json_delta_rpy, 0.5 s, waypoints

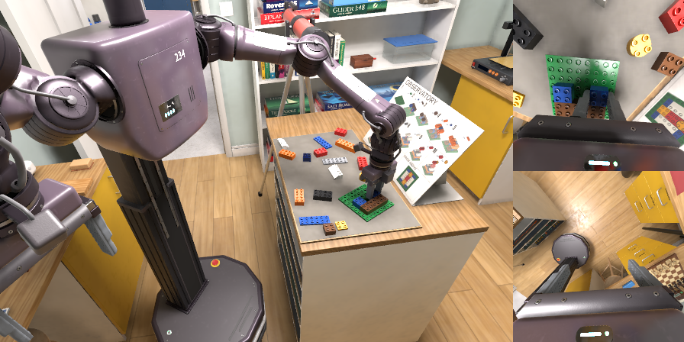R 284 -419 1248, 0 0 -100, 0 -100 0, 110. L 583 326 856, 0 1 -100, 53 85 1, 31. Base. Camera 595 -483 1557, -39 68 -62, 90 44 -8

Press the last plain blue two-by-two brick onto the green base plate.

{"right": {"position": {"x": -0.3, "y": 0.2, "z": 0.1}, "rotation": {"roll": 0.0, "pitch": -0.1, "yaw": 0.0}}, "left": {"position": {"x": -0.3, "y": 0.0, "z": -8.1}, "rotation": {"roll": -0.1, "pitch": 0.0, "yaw": 0.0}, "grip": 0.15}, "base": {"forward": 0.0, "left": -0.1, "turn_left": 0.0}}
